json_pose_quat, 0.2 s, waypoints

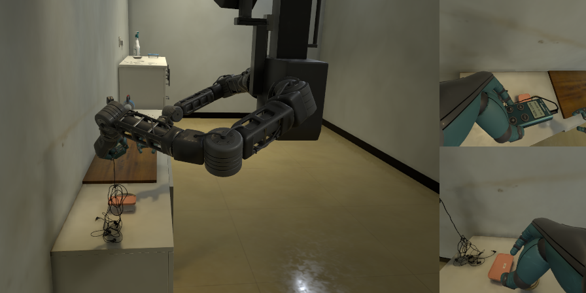R 499 -229 217, 4 68 -73, 100 -1 4, 23, tips 15 20 124, 15 71 126, 6 44 74, -10 40 66. L 582 83 313, -46 -73 -51, -82 13 56, 25, tips 14 -20 124, 14 -75 125, 6 -45 63, -10 -43 55. Base. Camera 452 1412 715, -15 -95 -28, -99 15 4
{"right": {"position": [0.499, -0.229, 0.217], "rotation": [0.245, -0.656, -0.659, -0.273], "gripper": 0.023, "thumb": [0.015, 0.020, 0.124], "index": [0.015, 0.071, 0.126], "middle": [0.006, 0.044, 0.074], "ring": [-0.010, 0.040, 0.066]}, "left": {"position": [0.582, 0.083, 0.313], "rotation": [0.490, 0.657, -0.568, 0.072], "gripper": 0.025, "thumb": [0.014, -0.020, 0.124], "index": [0.014, -0.075, 0.125], "middle": [0.006, -0.045, 0.063], "ring": [-0.010, -0.043, 0.055]}, "base": [0.000, 0.000, 0.000]}

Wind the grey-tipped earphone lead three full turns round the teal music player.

{"right": {"position": [0.511, -0.193, 0.204], "rotation": [0.261, -0.668, -0.625, -0.308], "gripper": 0.017, "thumb": [0.015, 0.023, 0.124], "index": [0.015, 0.070, 0.126], "middle": [0.006, 0.043, 0.074], "ring": [-0.010, 0.040, 0.067]}, "left": {"position": [0.589, 0.086, 0.318], "rotation": [0.411, 0.671, -0.609, 0.098], "gripper": 0.010, "thumb": [0.016, -0.046, 0.117], "index": [0.018, -0.048, 0.118], "ring": [-0.010, -0.042, 0.056]}}
